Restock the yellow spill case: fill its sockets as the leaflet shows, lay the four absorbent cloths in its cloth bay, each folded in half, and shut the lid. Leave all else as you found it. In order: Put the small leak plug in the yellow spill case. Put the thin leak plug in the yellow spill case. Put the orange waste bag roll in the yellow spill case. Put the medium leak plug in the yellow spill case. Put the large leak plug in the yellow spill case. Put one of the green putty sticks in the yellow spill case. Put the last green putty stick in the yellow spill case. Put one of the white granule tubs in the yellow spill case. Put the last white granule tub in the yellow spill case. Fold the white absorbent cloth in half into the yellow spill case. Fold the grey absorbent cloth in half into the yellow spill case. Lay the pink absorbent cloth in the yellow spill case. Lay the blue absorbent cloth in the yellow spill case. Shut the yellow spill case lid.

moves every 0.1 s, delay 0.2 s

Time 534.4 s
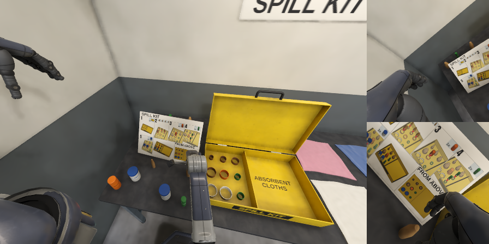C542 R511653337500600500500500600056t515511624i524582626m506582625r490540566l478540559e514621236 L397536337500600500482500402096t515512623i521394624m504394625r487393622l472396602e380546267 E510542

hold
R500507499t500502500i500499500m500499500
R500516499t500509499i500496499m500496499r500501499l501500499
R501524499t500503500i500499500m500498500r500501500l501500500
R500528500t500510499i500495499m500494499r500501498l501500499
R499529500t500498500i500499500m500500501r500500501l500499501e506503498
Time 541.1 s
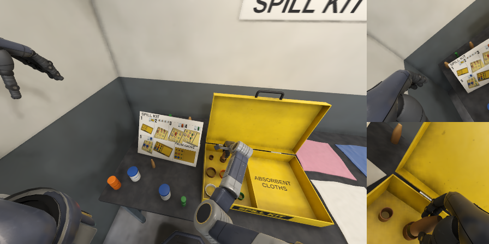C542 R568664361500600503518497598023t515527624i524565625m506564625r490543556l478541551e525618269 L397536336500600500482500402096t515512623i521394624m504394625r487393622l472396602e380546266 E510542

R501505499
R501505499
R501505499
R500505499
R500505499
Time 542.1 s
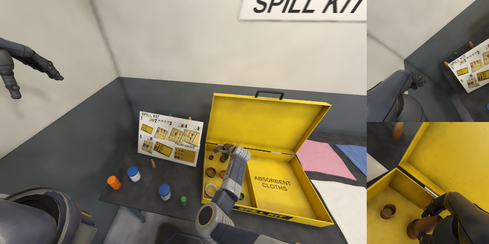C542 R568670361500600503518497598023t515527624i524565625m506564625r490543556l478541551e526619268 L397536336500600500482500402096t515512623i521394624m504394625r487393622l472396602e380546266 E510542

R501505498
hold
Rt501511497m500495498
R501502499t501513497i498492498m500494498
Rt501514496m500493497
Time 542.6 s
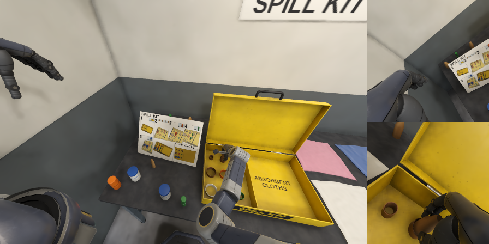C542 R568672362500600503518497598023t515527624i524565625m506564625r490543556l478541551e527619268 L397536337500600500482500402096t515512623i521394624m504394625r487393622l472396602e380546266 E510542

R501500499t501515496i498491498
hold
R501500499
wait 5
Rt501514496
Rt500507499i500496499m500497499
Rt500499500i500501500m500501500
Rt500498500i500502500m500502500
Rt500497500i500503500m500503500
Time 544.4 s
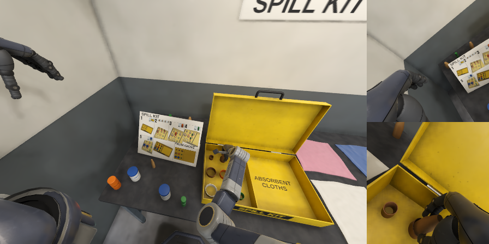C542 R569672361500600503518497598037t514520624i524573626m506572625r490542557l478541551e527619268 L397536336500600500482500402096t515512623i521394624m504394625r487393622l472396602e380546266 E510542

Rr500500504l500500504
Rr500500502l500500503
Rr500500502l500500502
hold
Rr500500502l500500502
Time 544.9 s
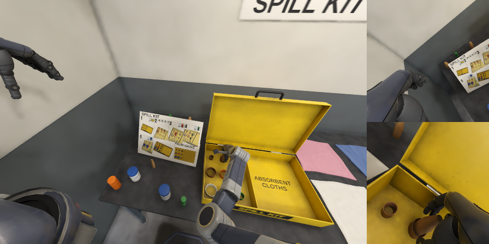C542 R569672362500600503518497598046t514517624i524577626m506577625r490541564l478539558e527619268 L397536336500600500482500402096t515512623i521394624m504394625r487393622l472396602e380546266 E510542

Rm501500501r500499501
R500493499
R500483498
R501471498499500500500
R501461499
R501456499499500500500e492487514
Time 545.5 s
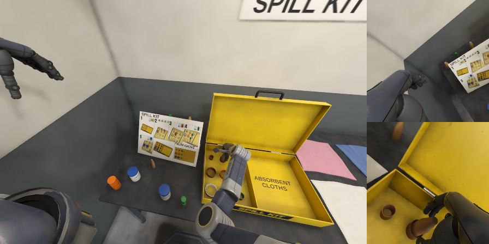C542 R568665361500600502518498598046t514516624i524577626m507577626r490540566l478539560e525618268 L397536336500600500482500402096t515512623i521394624m504394625r487393622l472396602e379546266 E510542

R501456498e491485516
R503458494499500500500
R505463487498501500500
R508470479
R510476471500501501500
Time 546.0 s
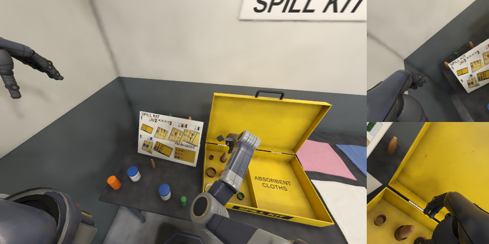C542 R570642358501600500519500598046t514517624i524577626m507577626r490540566l478539560e521612274 L397536336500600500482500402096t515512623i521394624m504394625r487393622l472396602e380546266 E510542

R512481464500502501500
R513483461499503500500e497503492
R514485460499503500500e498503493
R514485459e501504493
R514485459500502500500e502504495
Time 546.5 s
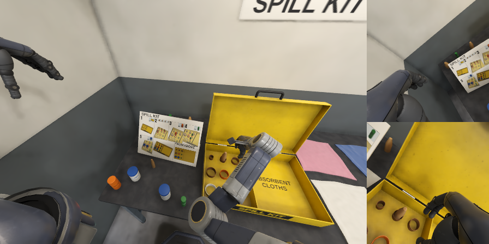C542 R575631340500600500523500597046t514517624i524577626m507577626r490540566l478539560e520614270 L397536336500600500482500402096t515512623i521394624m504394625r487393622l472396602e380546266 E510542

R515485459499503500500
R514485459499503501500
R514485459500503501500
R515485459
R515485459499502500500e510497512
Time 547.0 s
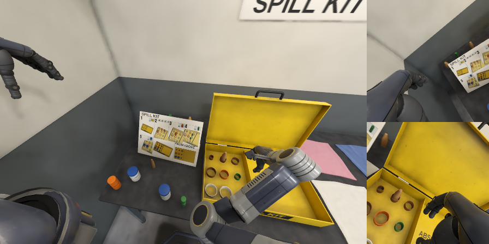C542 R582622318500600501528499596046t514517624i524577626m507577626r490540566l478539560e522617269 L397536337500600500482500402096t515512623i521394624m504394625r487393622l472396602e380546266 E510542

R515485459499503500500e513495516
R514485459499503500500e518494521
R514486463499502500500e509476537
R513488468500502500500e499449552
R511489471500502501500e501437555
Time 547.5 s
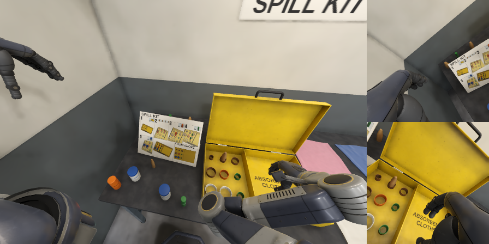C542 R589615298501600500532500595046t514516624i524577626m507577626r490540566l478539560e528615275 L397536337500600500482500402096t515512623i521394624m504394625r487393622l472396602e379546267 E510542

R508491475e510443543
R507493480499501500500e513455529
R506496486e509473516
Re503490505
R502499498499500500500
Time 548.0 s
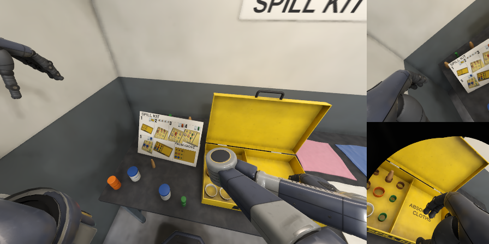C542 R593610285500600501534499594046t514516624i524577626m507577626r490540566l478539560e533585300 L397536337500600500482500402096t515512623i521394624m504394625r487393622l472396602e379546266 E510542

hold
hold
hold
hold
R501501498
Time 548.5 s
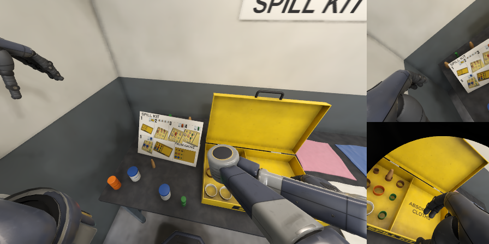C542 R593610285500600500534500594046t514516624i524577626m507577626r490540566l478539560e533585300 L397537337500600500482500402096t515512623i521394624m504394625r487393622l472396602e380546266 E510542

R501501498
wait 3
Lr500504501
Li501500500m501500500r500524499l501512505
Li502500500m502500500r501558481l504543504
Lr502561455l507563481
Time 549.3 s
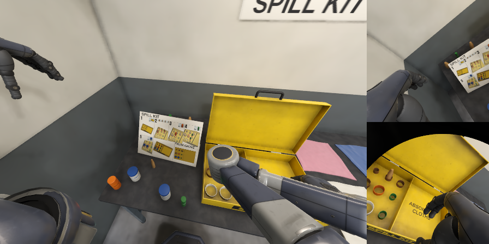C542 R593610284500600500534500594046t514516624i524577626m507577626r490540566l478539560e533585300 L397536337500600500482500402096t515512623i521394624m504394625r488400622l472398603e379546266 E510542

Li502500500r503540449l506551455
Ll503524457
Ll500502476
Ll500500494
L503502499t500495501i500509501m500506500r500500496l500500496
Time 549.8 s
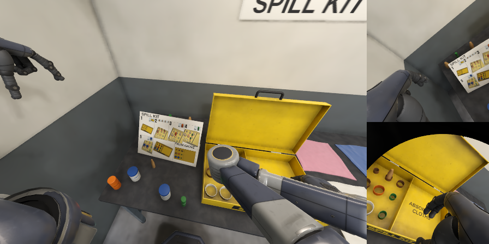C542 R593610284500600500534500594046t514516624i524577626m507577626r490540566l478539560e533585300 L397536337500600500482500402096t515512623i524395624m506394625r490460571l479462565e379546266 E510542

L509511500t500488501i500515501m500512500e498505493
L516521502i500514500m500512500e497507489
L521530503t500487500i500511500m500512500e497515494
L525535504t500487500i500512500m500512500e497524499
L526537505t500486500i500513500m500512500e498524501
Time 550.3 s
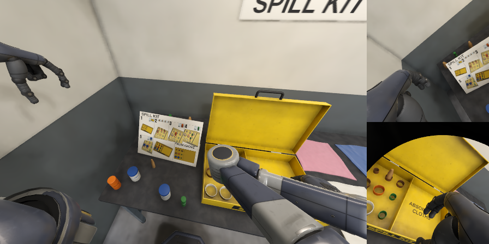C542 R593610284500600500534500594046t514516624i524577626m507577626r490540566l478539560e533585300 L402543338500600500482500402078t515501624i524410625m506405625r490460566l478461560e379548264 E510542

L527537504t500487500i500506500m500512500
L527537504t500495500i500505500m500505500
L526537504t500497500i500502500m500505500
L526537504t500501500i500501500m500501500
L526537504t500494499i500503499m500504499r500499499l501499499
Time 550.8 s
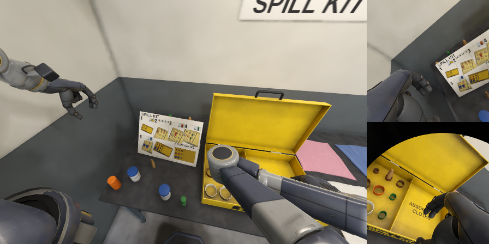C542 R593610284500600500534500594046t514516624i524577626m507577626r490540566l478539560e533585300 L417567341500600499482499402048t515485624i524423625m506421625r490460566l478461560e378563265 E510542

L526537504t500501500i500501500m501500500r500499500l501500500
L526537504t500494500i500504500m500504500r500500499l501500499
L526537504t500501501i500499501m500500501r500500501l500500501
L526537504i500499500l499500500
L526537504m500499500l500500501
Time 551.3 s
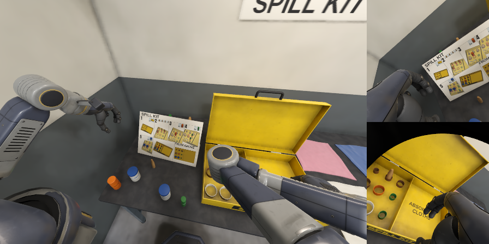C542 R593610284500600500534500594046t514516624i524577626m507577626r490540566l478539560e533585300 L431588344500600499482499402041t515481624i524426625m506425625r490460565l479461559e381576269 E510542

L526538504e508519508
L526538505l501500500e508518508
L525537505e510519509
L523538504e511520507
L520539503e511521503
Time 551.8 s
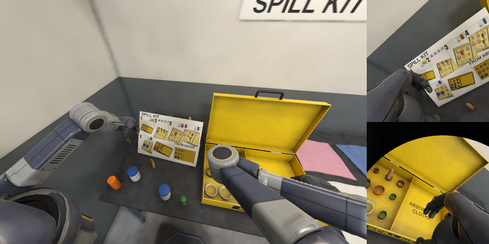C542 R593610284500600500534500594046t514516624i524577626m507577626r490540566l478539560e533585300 L444608347500600499482499402044t515483625i524424625m506424625r490460566l479461560e384585272 E510542

R501500498 L515540502e511522498
L511542501e510523493
L506544501e510522489
L503545500e510521487
L502545500e510519487
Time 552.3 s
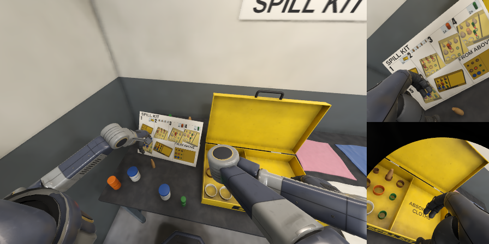C542 R593610284500600500534500594046t514516624i524577626m507577626r490540566l478539560e533585300 L452634350500600499482499402044t515483625i524424625m506424625r490460566l479461560e391599271 E510542

L502541500e510517489
R501500499 L502530500e508512492
L501519499e505507496
L501508499
hold
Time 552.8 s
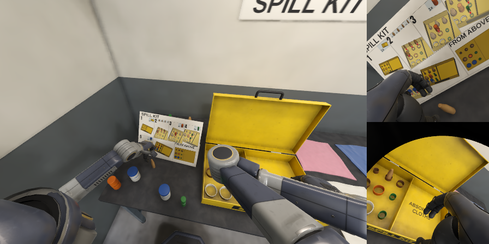C542 R593610284500600500534500594046t514516624i524577626m507577626r490540566l478539560e533585300 L453652350500600499482500402044t515483625i524424625m506424625r490460566l479461560e395606266 E510542

hold
L500499499
hold
hold
L500499498
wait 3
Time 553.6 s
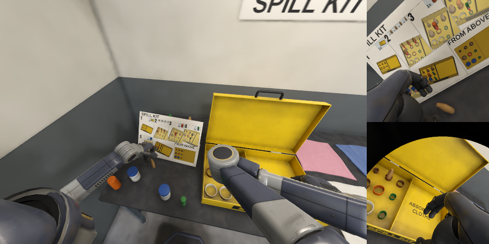C542 R593610284500600500534500594046t514517624i524577626m507577626r490540566l478539560e533585300 L453653350500600500482500402044t515483625i524424625m506424625r490460566l479461560e396607265 E510542

hold
R504498499500501499500 L501499499
R508496500501501497500
R511494500501501496500e506506500
R515491501501502494500e508510498
R519488501502503492500e509511498
R521485502502503490500e511511498
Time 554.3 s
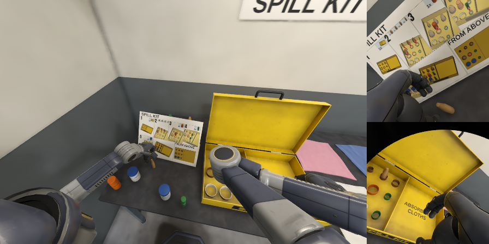C542 R597608285505600500536498593046t514516624i524577626m507577626r490540566l478539560e535586301 L453653350500600500482500402044t515483625i524424625m506424625r490460566l479461560e396607265 E510542

R522483503502503489500e513514496
R524480504503503488500e516516496
R524478504503502487500e518517495
R523476505502501486500e519518493
R522474507502501486500e520520490
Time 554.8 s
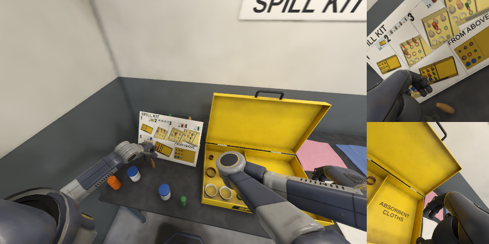C542 R611597288528596504539485591046t514517624i524577626m507577626r490540566l478539560e544595299 L453653350500600500482500402044t515483625i524424625m506424625r490460566l479461560e396607265 E510542

R519474509502500485500e521521487
R515474512502498485500e521522486
R512475514501497486500e523521485
R509477516501496487500e525521482
R507480517501495487500e526520480
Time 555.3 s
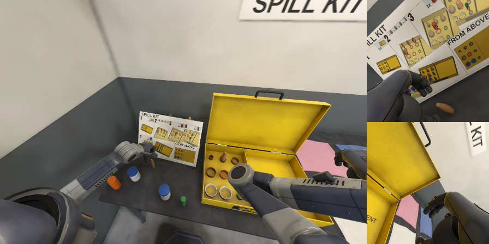C542 R621583293551586506533474591046t514517624i524577626m507577626r490540566l478539560e554604294 L453653350500600500482500402044t515483625i524424625m506424625r490460566l479461560e395607265 E510542

R504483518500494489500e528519479
R501488519499494491500e528517476
R499495520499493493500e526517473
R495503520498491495500e524516472
R492511520496491498500e522515470
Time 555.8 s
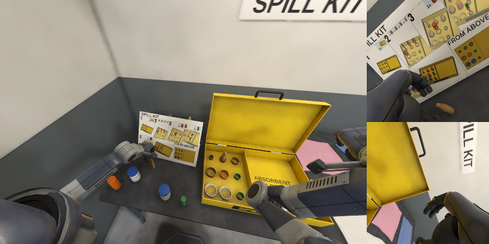C542 R624574304567574511518470594046t514517624i524577626m507577626r490540566l478539560e569614283 L453653350500600500482500402044t515483625i524424625m506424625r490460566l479461560e395607265 E510542

R490518519495491501500e520513469
R491523516496491504500e519511468 L500499499
R493523511497493506500e520508469
R496522506497495507500e520505471
R499521502498497508500e518502472
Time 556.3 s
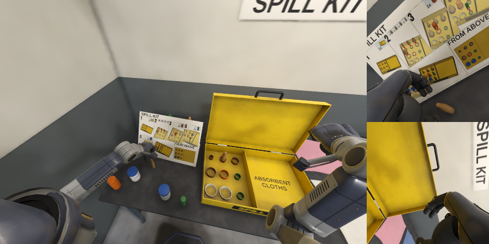C542 R619584316563576516502478598046t514517624i524577626m507577626r490540566l478539560e584622263 L453653350500600500482500402044t515483625i524424625m506424625r490460566l479461560e395607265 E510542

R499522499498498510500e516501472
R498524497497499511500e514501472
R498526495497500512500e512500472
R497526494497500513500e509500473
R496526492497500513500e507500474
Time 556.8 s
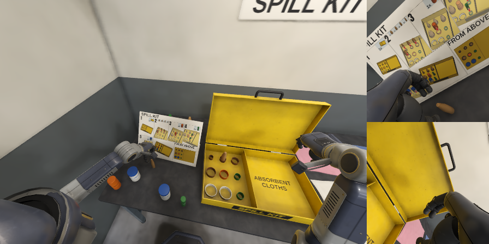C542 R617598316547588513502484599046t514516624i524577626m507577626r490540566l478539560e592623247 L453653350500600500482500402044t515483625i524424625m506424625r490460566l479461560e395607266 E510542

R495525490496502513500e505500476
R495523489497503513500e504499478
R495521489497502513500e502499479
R495519489497502512500e501499481
R495517490498503511500e501499483
